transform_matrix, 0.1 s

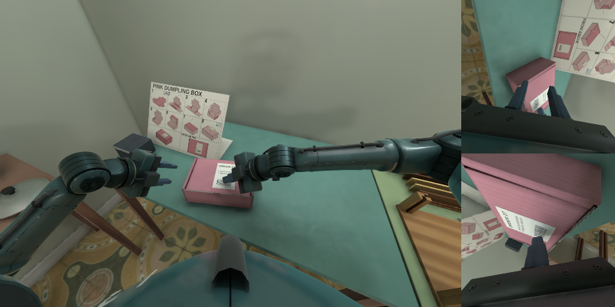R 434 12 104, 30 64 -71, -85 -15 -50, 0. L 425 189 144, 59 -38 -71, 60 -37 70, 40. Base. Head 0 42. Camera 113 0 510, 74 0 -67, 0 -100 0
right matrix: 0.428 -0.852 0.302 0.434 -0.756 -0.154 0.636 0.012 -0.495 -0.501 -0.710 0.104; gripper: 0.000
left matrix: 0.534 0.603 0.592 0.425 0.845 -0.375 -0.381 0.189 -0.008 0.704 -0.710 0.144; gripper: 0.040
base: 0.000 0.000 0.000
head: -0.001 0.735

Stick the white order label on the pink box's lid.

right matrix: 0.429 -0.852 0.301 0.433 -0.755 -0.155 0.637 0.012 -0.496 -0.501 -0.709 0.091
left matrix: 0.534 0.605 0.591 0.425 0.846 -0.374 -0.380 0.189 -0.009 0.703 -0.711 0.143
head: -0.004 0.734
